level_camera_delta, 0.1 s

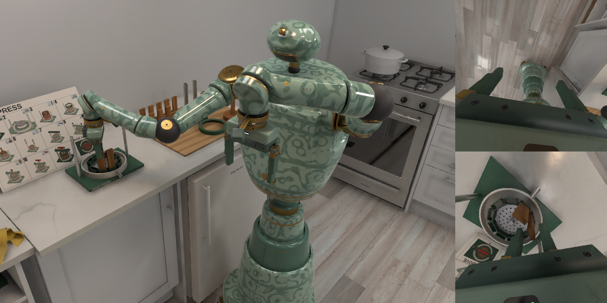R -472 776 1248, 0 100 0, 18 0 -98, 32. L 63 515 770, 0 100 0, -79 0 61, 110. Base. Camera 894, 1 52 85, 100 -2 0

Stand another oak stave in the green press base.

R500478506500499500500 L500500500 B500500500
